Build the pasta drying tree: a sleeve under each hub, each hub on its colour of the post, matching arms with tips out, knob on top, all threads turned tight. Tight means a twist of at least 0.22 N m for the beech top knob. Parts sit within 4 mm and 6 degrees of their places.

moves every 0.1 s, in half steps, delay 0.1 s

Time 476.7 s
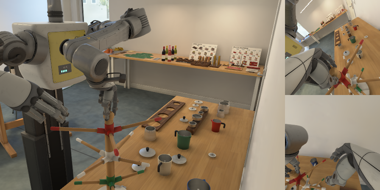C519 R446556380534577554584501446058t513514634i526588636m507588635r489543571e325543382 L473581432500600500489500401028t514475634i527432635m504430635r489454561e491507486

Lt504457482
L496498506t502475493i498512496m501513495
Lt500498500i500501500m500501500
Lt500501500i500499500m501500500
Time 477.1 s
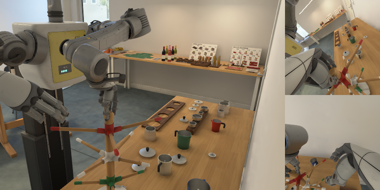C519 R446556380534577554584501446058t513514634i526588636m507588635r489543571e325543382 L473581432500600500488500401029t514475634i526431635m504430635r489454560e491507486

Lm501500500
Lt500499500i500499500m500499500
Lt500499500
Lt500502499i500496499m499495499
Lt499504499i499490499m501492499r500502505
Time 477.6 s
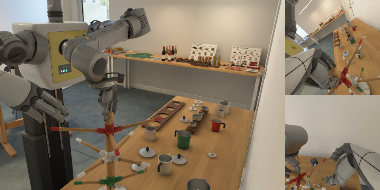C519 R445556380534577554584501446058t513514634i526588636m507588635r489543571e325543382 L472581433500600500487500401034t514478634i526429636m504428636r489454560e491507486

Lt499506499i499487500m502489500r500503507
Lt499507500i500488500m502489500r500503507
Lm502492500r500501506
Li500497500r500500504
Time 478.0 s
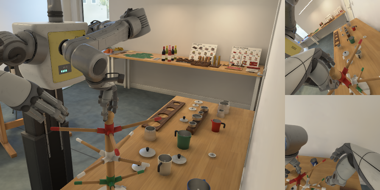C519 R445556380534577554584501446058t513514634i526588636m507588635r489543571e325543382 L472581433500600500487500401052t513484633i526416635m505417635r489457567e491507486

Lt500500501
Lr500500501
L500488504t500499500r500500501
L500466506e492478499
